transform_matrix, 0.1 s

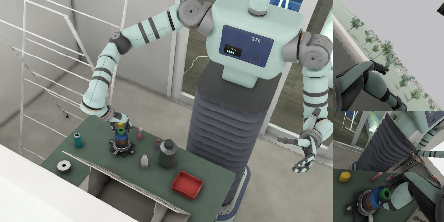R 420 -337 110, 0 0 -100, -58 81 0, 24, tips 13 21 104, 21 58 106, 5 58 106. L 475 260 406, 64 -75 14, -76 -65 -1, 81, tips 13 10 103, 18 -89 104, 3 -89 105. Base. Camera 1198 174 1188, -64 -27 -72, -44 90 6
right matrix: -0.814 -0.580 0.002 0.420 -0.580 0.814 -0.004 -0.337 0.001 -0.004 -1.000 0.110; gripper: 0.024; thumb: 0.013 0.021 0.104; index: 0.021 0.058 0.106; middle: 0.005 0.058 0.106
left matrix: -0.100 -0.760 0.642 0.475 0.098 -0.650 -0.754 0.260 0.990 -0.012 0.139 0.406; gripper: 0.081; thumb: 0.013 0.010 0.103; index: 0.018 -0.089 0.104; middle: 0.003 -0.089 0.105
base: 0.000 0.000 0.000

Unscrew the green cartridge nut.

right matrix: -0.970 -0.242 -0.001 0.420 -0.242 0.970 -0.004 -0.338 0.002 -0.004 -1.000 0.110; gripper: 0.034; thumb: 0.013 0.015 0.104; index: 0.021 0.065 0.105; middle: 0.005 0.065 0.105
left matrix: -0.101 -0.760 0.642 0.475 0.097 -0.650 -0.754 0.260 0.990 -0.013 0.139 0.406
